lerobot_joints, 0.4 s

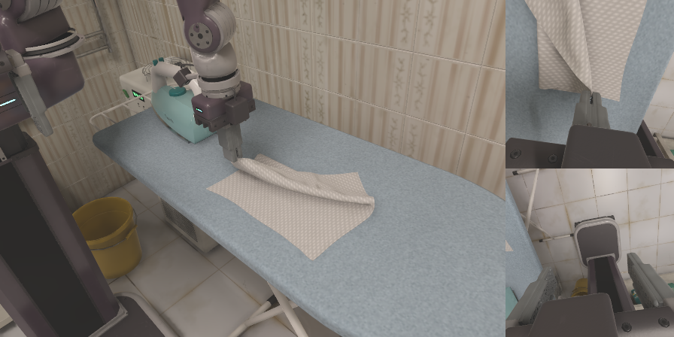R joints -37 23 -2 116 0 44 37, 347 27 1134, 0 0 -100, 0 -100 0, 94. L joints 30 31 32 107 -1 10 -30, 336 349 942, 0 0 -100, -2 -100 0, 2. Torso joints 822. Camera 830 1 1336, -64 50 -59, 68 73 -11
{"right_j1.pos": -36.6, "right_j2.pos": 22.7, "right_j3.pos": -2.4, "right_j4.pos": 116.2, "right_j5.pos": -0.1, "right_j6.pos": 43.5, "right_j7.pos": 36.6, "right_grip.pos": 100, "left_j1.pos": 29.6, "left_j2.pos": 30.6, "left_j3.pos": 31.8, "left_j4.pos": 107.5, "left_j5.pos": -1.1, "left_j6.pos": 9.8, "left_j7.pos": -29.6, "left_grip.pos": 2, "t1.pos": 822.3}

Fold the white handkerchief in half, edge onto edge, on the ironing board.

{"right_j1.pos": -36.6, "right_j2.pos": 22.7, "right_j3.pos": -2.4, "right_j4.pos": 116.2, "right_j5.pos": -0.1, "right_j6.pos": 43.5, "right_j7.pos": 36.6, "right_grip.pos": 100, "left_j1.pos": 29.1, "left_j2.pos": 30.8, "left_j3.pos": 32.2, "left_j4.pos": 107.5, "left_j5.pos": -1.2, "left_j6.pos": 9.2, "left_j7.pos": -28.9, "left_grip.pos": 5, "t1.pos": 822.3}
